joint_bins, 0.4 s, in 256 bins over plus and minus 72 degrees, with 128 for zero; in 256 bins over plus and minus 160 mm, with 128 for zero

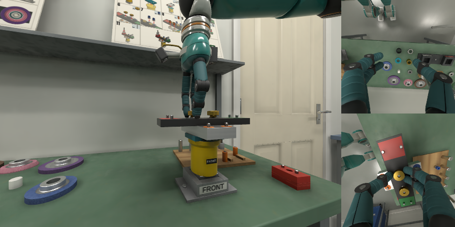R joints 135 74 -88 122 116 -85 90, 400 -150 167, 2 1 -100, 96 -26 1, 21, tips 0 -20 145, 12 19 146, -12 19 146. L joints 144 90 -82 131 129 -95 -19, 320 210 234, 0 -1 -100, 4 100 -1, 64, tips 0 41 145, 12 -40 147, -12 -40 147. Torso joints 409. Base. Head -18 0. Camera 185 -28 160, 95 -31 0, -31 -95 0

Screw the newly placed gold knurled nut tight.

128 128 128 128 128 128 127 36 128 131 129 128 126 129 128 126 128 128 128 128 128 128 128 128 129 128 128 128 128 128 128 128 128 128 128 128 128 128 128 128
